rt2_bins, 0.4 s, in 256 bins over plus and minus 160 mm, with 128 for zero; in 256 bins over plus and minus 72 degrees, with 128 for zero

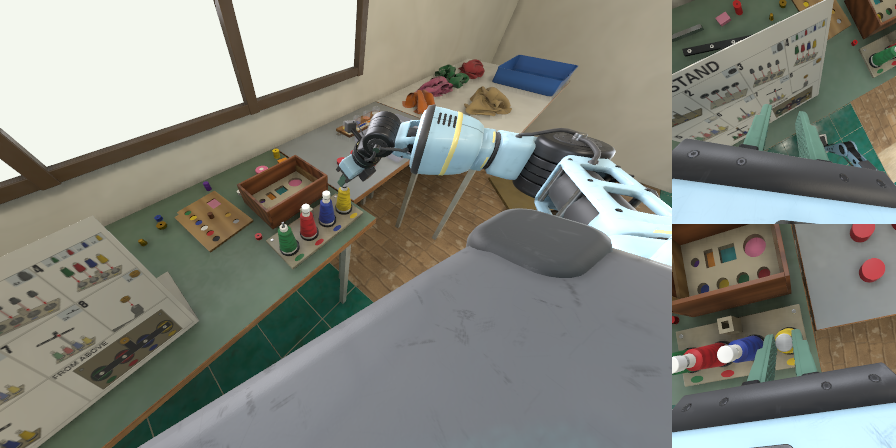R 597 -327 936, 48 12 -87, 25 -97 1, 21. L 418 347 1124, 45 -21 -87, -42 -91 0, 32. Base. Head -30 50. Camera 153 -39 1362, 56 -32 -77, -50 -87 0

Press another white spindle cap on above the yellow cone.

0 128 128 126 129 128 128 181 128 128 128 128 128 128 181 128 128 128 128 128
